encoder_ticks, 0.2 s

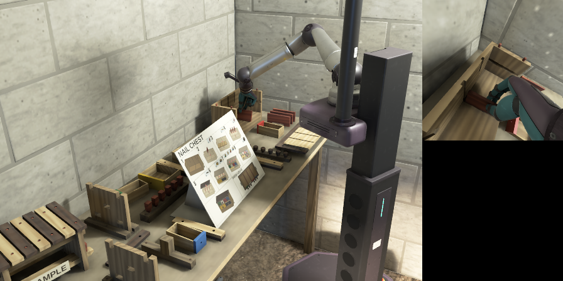R joints 22 76 53 79 78 -61 -49, 680 34 99, 13 23 -96, 46 -88 -14, 3, tips 15 37 124, 23 55 126, 7 55 125, -10 43 56, -22 42 51. Torso joints 823. Base. Camera -1007 1295 930, 76 -49 -43, -55 -83 -3
2301,2918,2646,2945,2935,1351,1495,3,15,37,124,23,55,126,7,55,125,-10,43,56,-22,42,51,823,0,0,2048

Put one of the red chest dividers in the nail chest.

2254,2915,2613,2949,2884,1316,1558,0,17,54,118,21,47,122,6,47,121,-10,43,56,-22,42,51,823,0,0,2048
